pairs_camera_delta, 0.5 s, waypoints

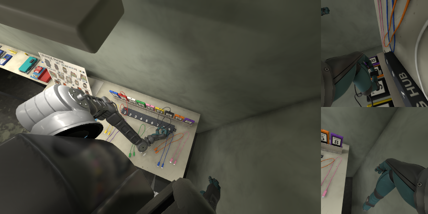R 231 425 609, -1 32 95, 80 -56 20, 96, tips 15 -12 123, 21 106 124, 4 106 125, -13 107 122. L 35 151 876, 34 -75 57, -94 -28 20, 3, tips 18 -34 106, 19 -58 108, 7 -45 63, -10 -43 56. Base. Camera 969, 0 -31 -95

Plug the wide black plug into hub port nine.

R: position x=+0 y=-1 z=+0 rotation rx=+0.5 ry=-0.6 rz=+0.2 | L: position x=+50 y=-13 z=+28 rotation rx=-0.2 ry=-0.2 rz=+0.2 grip=-3 thumb thumb_x=+1 thumb_y=-14 thumb_z=-7 index index_x=+2 index_y=+16 index_z=-9 middle middle_x=+0 middle_y=+0 middle_z=+1 ring ring_x=+0 ring_y=+1 ring_z=+0 | base forward=+0 left=+0 turn_left=+0.0
